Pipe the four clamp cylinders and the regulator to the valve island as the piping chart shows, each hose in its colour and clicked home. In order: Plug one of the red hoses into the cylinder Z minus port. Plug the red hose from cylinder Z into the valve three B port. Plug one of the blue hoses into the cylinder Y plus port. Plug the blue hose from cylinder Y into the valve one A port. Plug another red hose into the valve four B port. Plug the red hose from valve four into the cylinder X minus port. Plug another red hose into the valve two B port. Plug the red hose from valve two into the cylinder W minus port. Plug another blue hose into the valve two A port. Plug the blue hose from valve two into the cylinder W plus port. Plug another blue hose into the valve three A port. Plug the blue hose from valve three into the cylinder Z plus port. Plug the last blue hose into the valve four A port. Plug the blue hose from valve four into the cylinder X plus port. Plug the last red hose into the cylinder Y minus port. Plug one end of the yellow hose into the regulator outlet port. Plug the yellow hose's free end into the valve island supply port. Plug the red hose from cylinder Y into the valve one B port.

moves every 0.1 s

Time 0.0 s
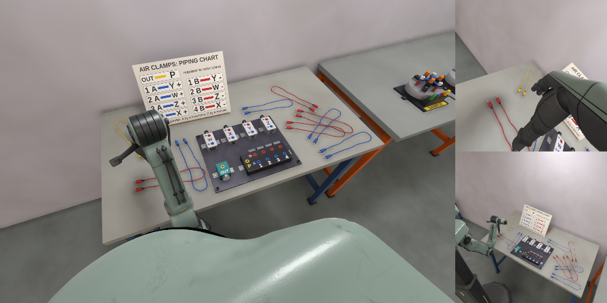C555 R435640346500600500436500577115t519487648i527625649m505626650r484626645e478653281 E460555

hold
R500497500
R500490500e500491500
R500484500e501483498
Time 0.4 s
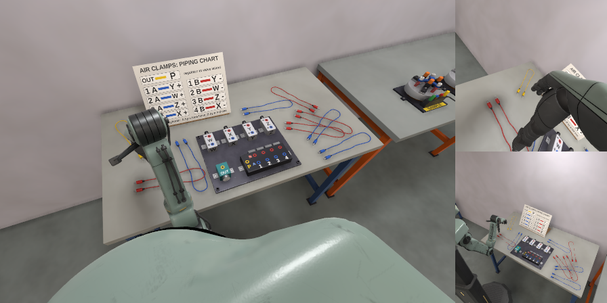C555 R435639346500600501436499577115t519487648i527625649m505626650r484626645e478654281 E460555

R500483500e501481498
R500488499e500487499
Re500494499
R500499500
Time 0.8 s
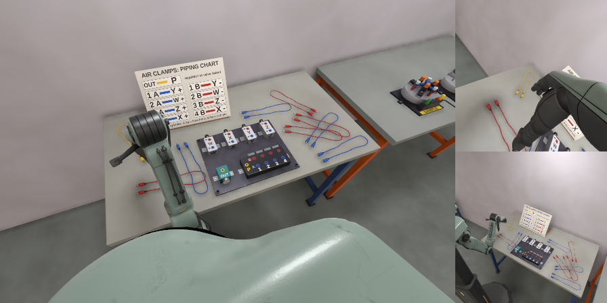C555 R435640346500600500436500577115t519487648i527625649m505626650r484626645e478653280 E460555

hold
hold
hold
Rm500498500
Ri497500500m500477498r500488501
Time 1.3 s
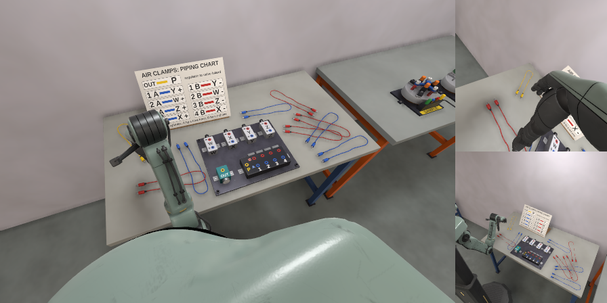C555 R435640346500600500436500577115t519487648i527625649m505624650r484626645e478653280 E460555

Ri495500500m501448482r500451492
Ri493500499m502435455r502430465
Rm502452449r503439437
Rm502479463r504471444
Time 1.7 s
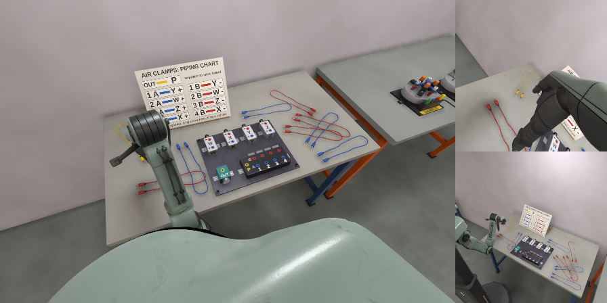C555 R435640346500600500436500577082t519487647i520621650m507555603r487550598e478653280 E460555

Rm501495485
Rm501498492r500500491
Rm500499494
B500500499
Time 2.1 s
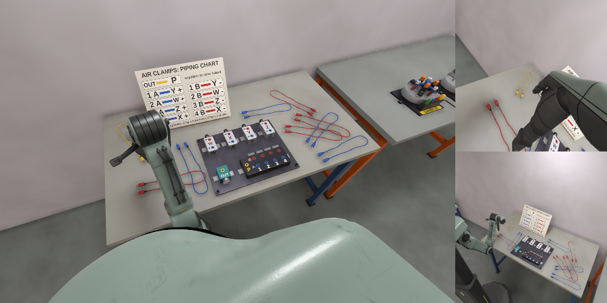C555 R435640346500600500436500577080t520487647i520621650m508552591r487549580e478653280 E460555

B500500495
B499500489
B498500484
B498500479
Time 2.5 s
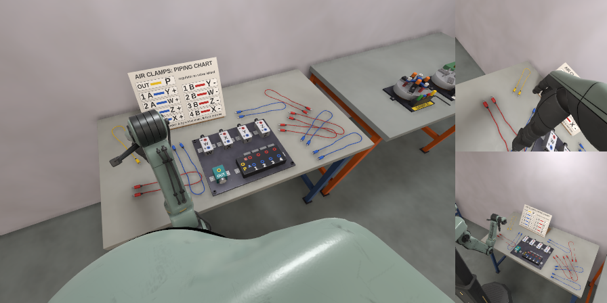C555 R435640346500600500436500577080t520487647i520621650m508552589r487549580e478653280 E460555

B498500475
R500500501 B497500470
B497500465
R501500500 B497500461
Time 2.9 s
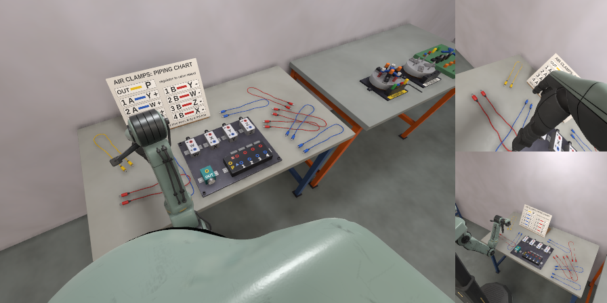C555 R435640346500600500436500577080t520487647i520621650m508552589r487549580e477653280 E460555

B496500457
B495500453
B495500449
B496500446
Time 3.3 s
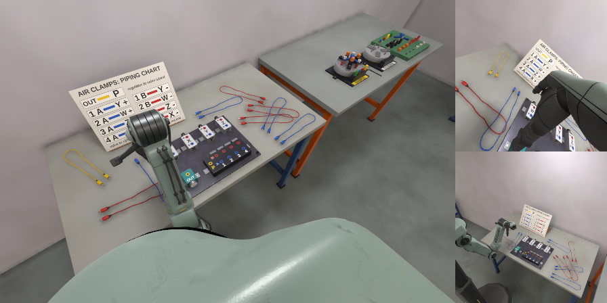C555 R435640346500600500436500577080t520487647i520621650m508552589r487549580e477653280 E460555

B495500444
R500500501 B494500441
B494500438
B495500435
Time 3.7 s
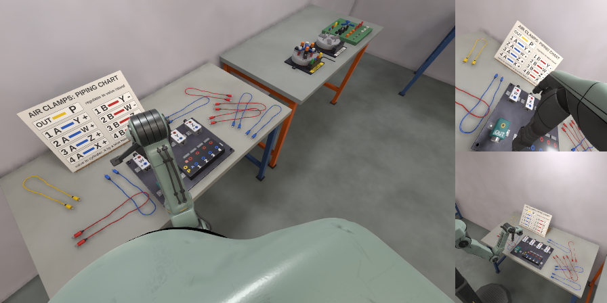C555 R435640346500600500436500577080t520487647i520621650m508552589r487549580e477653280 E460555

B494500434
R500500500 B494500433
B494500432
B494501431
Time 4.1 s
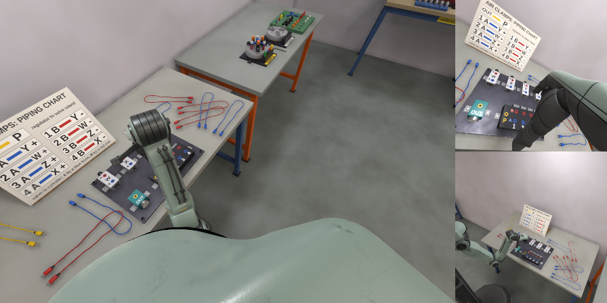C555 R436640346500600500436500577080t520487647i520621650m508552589r487549580e477653280 E460555

B493501431
B494501432
B494500432
B494501433
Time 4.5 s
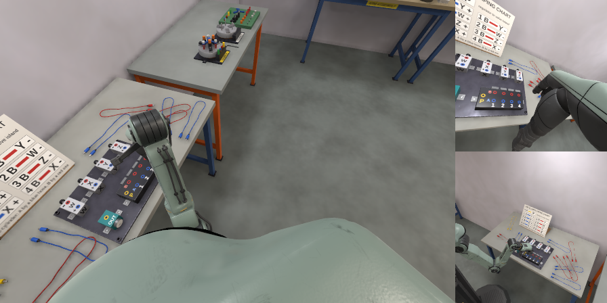C555 R436640346500600500436500577080t520487647i520621650m508552589r487549580e477653280 E460555

B494500434
B494500436
B494500438
B494500440
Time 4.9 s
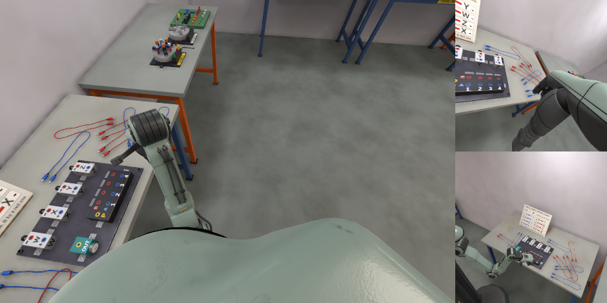C555 R436640346500600500436500577080t520487647i520621650m508552589r487549580e477653280 E460555

B495500443
B495500446
B495500449
B496500453
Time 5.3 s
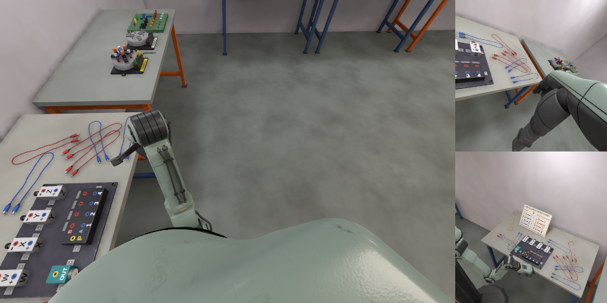C555 R436640346500600500436500577080t520487647i520621650m508552589r487549580e478653281 E460555

B496500457
R499500500 B496500461
B497500465
B498500470
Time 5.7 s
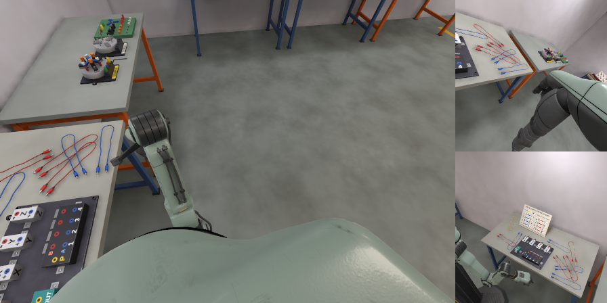C555 R435640346500600500436500577080t520487647i520621650m508552589r487549580e477653280 E460555

B498500475
R499500499 B498500480
B498500484
R499500499 B499500489
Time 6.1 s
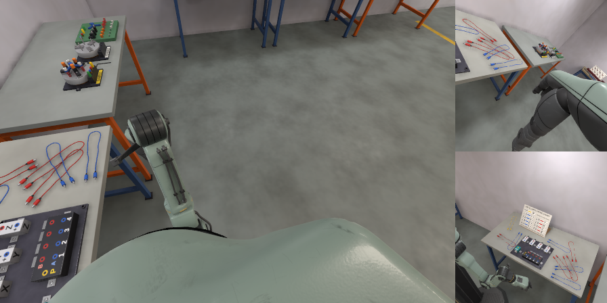C555 R435640346500600500436500577080t520487647i520621650m508552589r487549580e478653280 E460555

B500500495
B501500497
B505500493
B512500485
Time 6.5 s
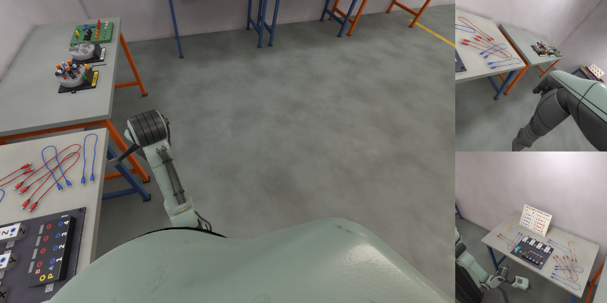C555 R435640346500600501436499577080t520487647i520621650m508552589r487549580e478653280 E460555

B518500478
R500501503 B524500471
B529499463
B534499456
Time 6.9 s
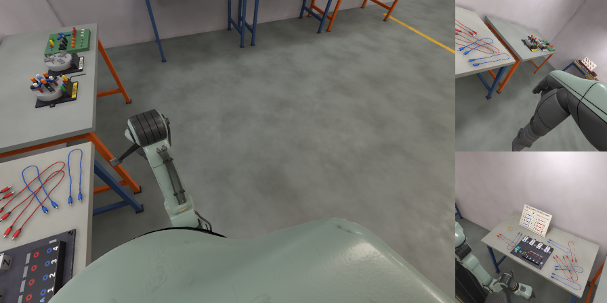C555 R435640346500600501436500577080t520487647i520621650m508552589r487549580e479653279 E460555

B538499452
B542498447
R500501501 B546498441
B548497439
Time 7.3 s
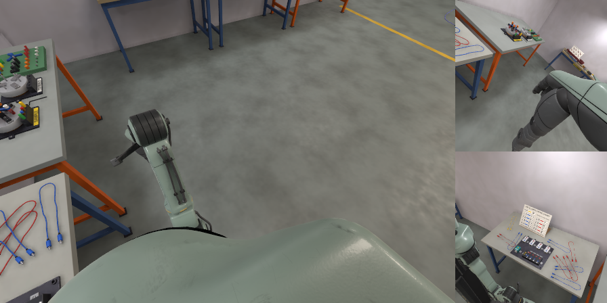C555 R436640346500600501436499577080t520487647i520621650m508552589r487549580e479653278 E460555

B550497436
B551497436
B551497435
B550497435
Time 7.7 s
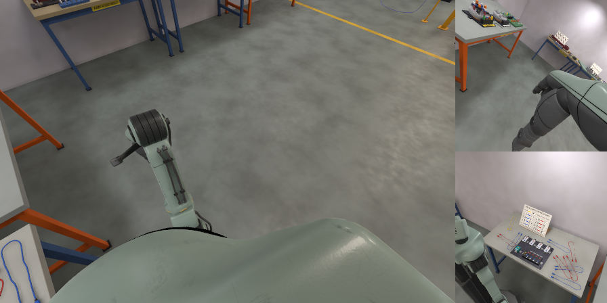C555 R436640346500600500436500577080t520487647i520621650m508552589r487549580e479653278 E460555

B550497437
B548497440
B545497443
B541498448
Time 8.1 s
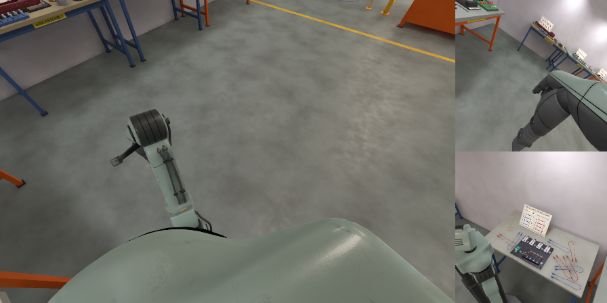C555 R436640346500600500436500577080t520487647i520621650m508552589r487549580e479653278 E460555

B537498454
B533498458
B529498464
B523499472
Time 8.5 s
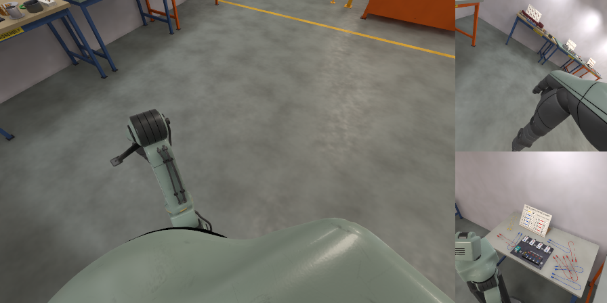C555 R436640346500600500436500577080t520487647i520621650m508552589r487549580e479653279 E460555

R500499499 B517499480
B511499487
R500499498 B505499493
B500499499
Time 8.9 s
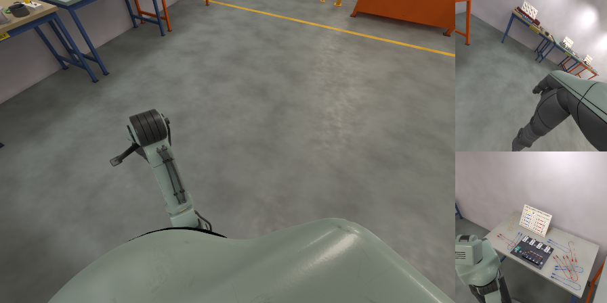C555 R435640346500600500436500577080t520487647i520621650m508552589r487549580e478653280 E460555

B499499503
B500499507
B500499512
B500499517
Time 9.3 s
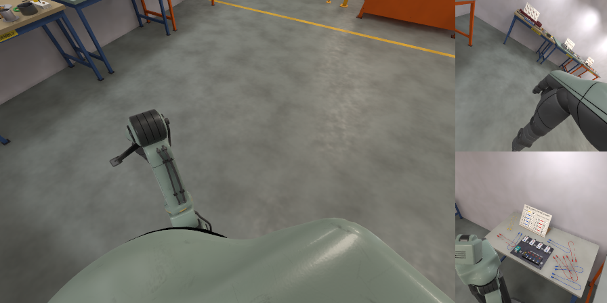C555 R435640346500600500436500577080t520487647i520621650m508552589r487549580e479653280 E460555

B500499520
R500499499 B500499524
B500499528
R499500499 B500499531
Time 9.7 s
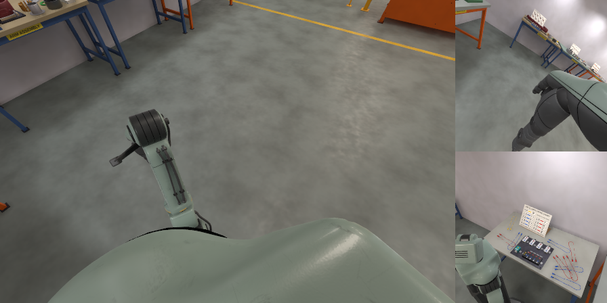C555 R435640346500600500436500577080t520487647i520621650m508552589r487549580e479653281 E460555

B500499535
B500499538
B500499542
B500499545
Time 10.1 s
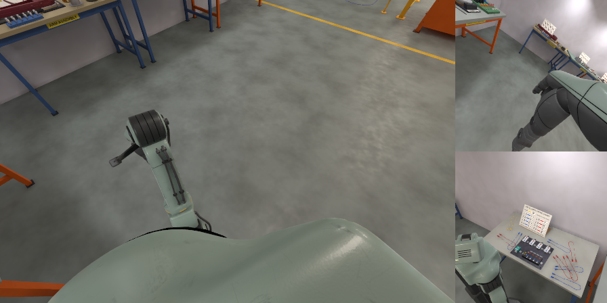C555 R435640346500600500436500577080t520487647i520621650m508552589r487549580e479653281 E460555

B501499548
B501499550
B500499553
B500499556
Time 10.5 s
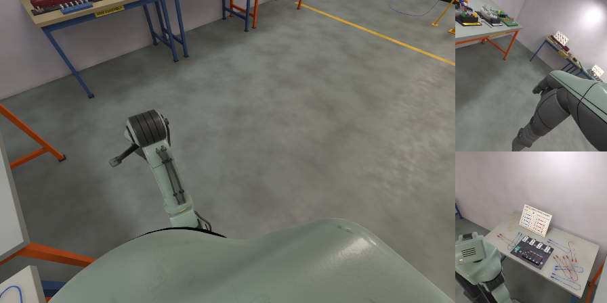C555 R435640346500600500436500577080t520487647i520621650m508552589r487549580e479653281 E460555

B501499557
B501499560
R499500500 B501499563
B501499564
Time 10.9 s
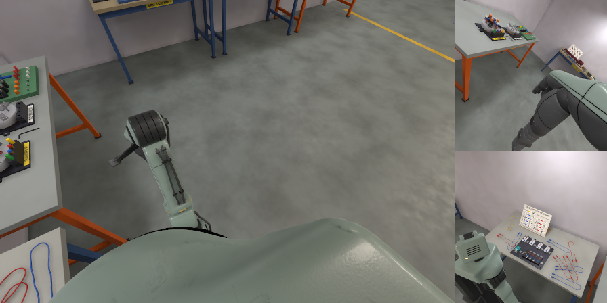C555 R435640346500600500436500577080t520487647i520621650m508552589r487549580e479653281 E460555

B500499565
B500499566
B501499567
B501499569
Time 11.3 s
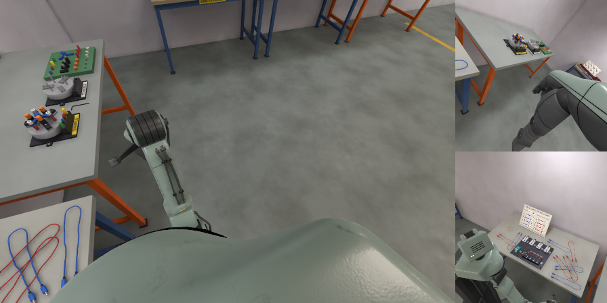C555 R435640346500600500436500577080t520487647i520621650m508552589r487549580e479653281 E460555

B501499570
B501499570
B501499571
B501499570
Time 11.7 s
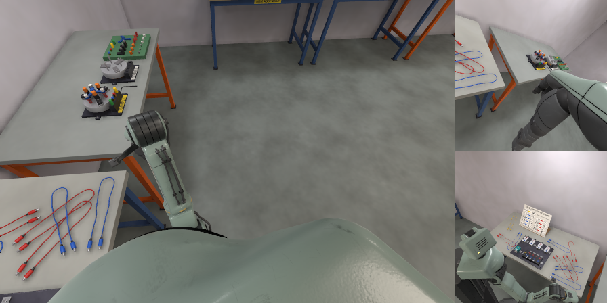C555 R435640346500600500436500577080t520487647i520621650m508552589r487549580e480653281 E460555

B501499570
B501499569
B501499569
B501499568
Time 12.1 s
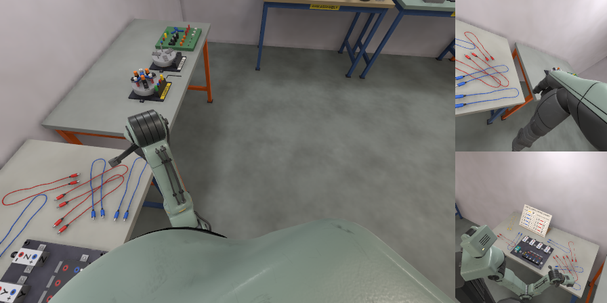C555 R435640346500600500436500577080t520487647i520621650m508552589r487549580e479653281 E460555

B501499567
B501498566
B501498564
B501498563
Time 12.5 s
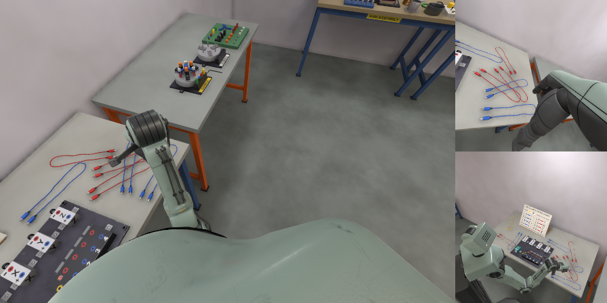C555 R435640346500600500436500577080t520487647i520621650m508552589r487549580e479653281 E460555

B501498560
B502498558
B502498556
B502498555
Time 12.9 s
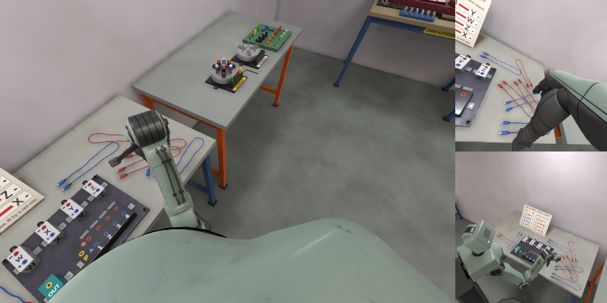C555 R435640346500600500436500577080t520487647i520621650m508552589r487549580e479653281 E460555

B502498551
B502498549
B501498546
B501498543
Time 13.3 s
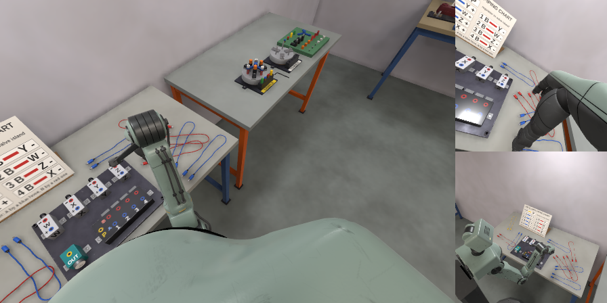C555 R435640346500600500436500577080t520487647i520621650m508552589r487549580e479653281 E460555

R501500500 B502498538
B502498536
B501498534
B501498530
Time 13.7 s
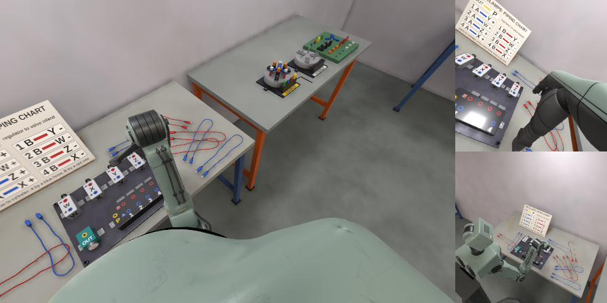C555 R435640346500600500436500577080t520487647i520621650m508552589r487549580e479653280 E460555

B501498525
B501498522
R501500501 B501498518
B500498514
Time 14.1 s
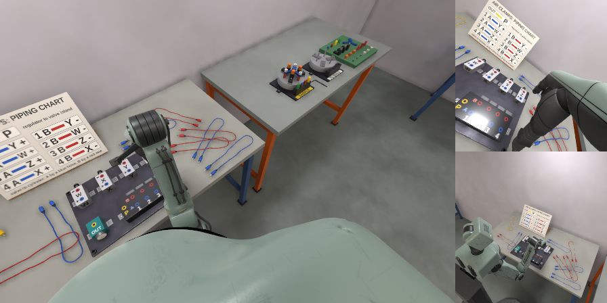C555 R435640346500600500436500577080t520487647i520621650m508552589r487549580e479653280 E460555

B500498510
B501498505
hold
hold
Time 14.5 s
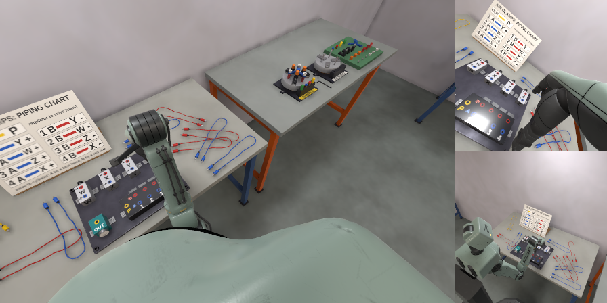C555 R435640346500600500436500577080t520487647i520621650m508552589r487549580e478653281 E460555

hold
hold
hold
B500500500 E508500
